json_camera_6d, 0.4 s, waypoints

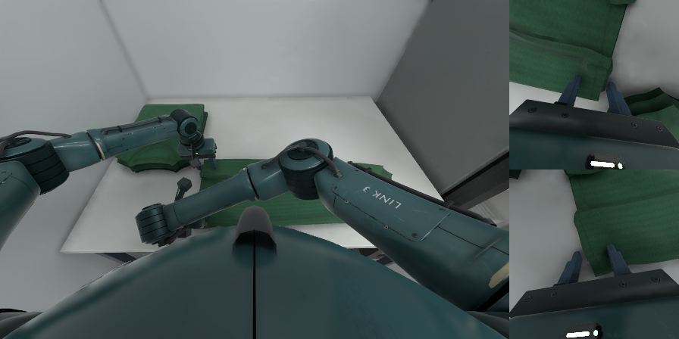R -172 137 570, 8 16 98, 100 -4 -7, 48. L -174 -14 690, 9 54 83, -100 5 7, 48. Base. Head 0 52. Camera 1351, 0 -62 -79
{"right": {"position": [-0.172, 0.137, 0.570], "rotation": [-0.032, -0.986, 0.161, 0.997, -0.044, -0.070], "gripper": 0.048}, "left": {"position": [-0.174, -0.014, 0.690], "rotation": [0.004, 0.838, -0.546, -0.996, 0.050, 0.070], "gripper": 0.048}, "base": [0.000, 0.000, 0.000], "head": [-0.001, 0.908]}

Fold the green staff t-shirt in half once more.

{"right": {"position": [-0.167, 0.139, 0.573], "rotation": [-0.053, -0.984, 0.171, 0.992, -0.072, -0.104], "gripper": 0.029}, "left": {"position": [-0.169, -0.012, 0.693], "rotation": [0.007, 0.833, -0.553, -0.994, 0.066, 0.087], "gripper": 0.038}, "base": [0.000, 0.000, 0.000], "head": [-0.001, 0.907]}
